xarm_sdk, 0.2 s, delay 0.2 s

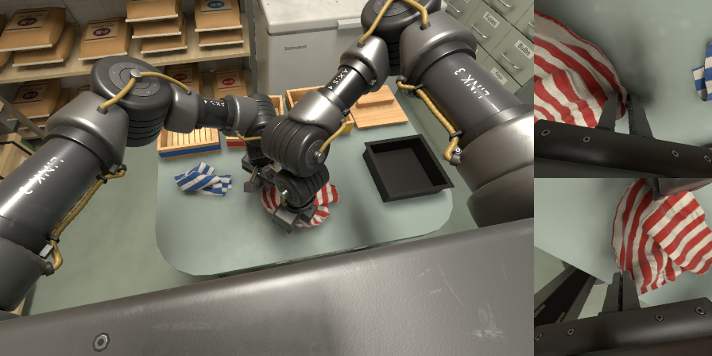R 310 -110 97, 0 0 -100, 70 -71 0, 3. L 463 -66 13, -2 -2 -100, 71 71 -2, 17. Camera 115 -12 682, 48 -9 -87, -18 -98 0
right.set_servo_cartesian([310.2, -109.6, 96.6, -179.9, 0.1, 44.8])
right.set_gripper_position(21)
left.set_servo_cartesian([463.1, -66.5, 13.0, -178.6, 0.2, 135.1])
left.set_gripper_position(133)

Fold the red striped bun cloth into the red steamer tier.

right.set_servo_cartesian([310.4, -109.7, 96.6, -179.9, 0.1, 44.7])
right.set_gripper_position(0)
left.set_servo_cartesian([458.5, -71.3, 10.9, -178.6, 0.1, 135.1])
left.set_gripper_position(58)
